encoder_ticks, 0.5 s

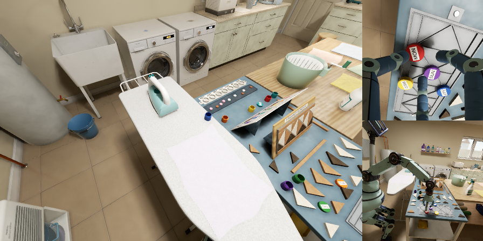R joints 36 44 70 7 59 -95, 478 -362 64, -1 1 -100, 57 82 0, 48, tips 0 -32 147, 28 16 147, -28 16 146. Torso joints 202. Base. Camera 38 255 665, 51 38 -77, 60 -80 0
2459,2544,2842,2132,2721,966,48,0,-32,147,28,16,147,-28,16,146,202,0,0,2048

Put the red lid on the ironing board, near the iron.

2470,2565,2827,2131,2713,965,48,0,-33,146,28,16,146,-27,16,146,202,0,0,2048
